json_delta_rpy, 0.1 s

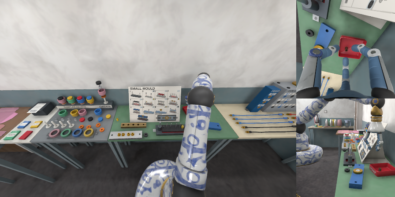R 558 -283 135, 0 0 -100, 97 -24 0, 37, tips 0 -26 147, 23 13 147, -23 14 147. Base. Camera 24 141 702, 76 -9 -65, -11 -99 0

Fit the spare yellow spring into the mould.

{"arm": {"position": {"x": -11.9, "y": 23.3, "z": 8.3}}}
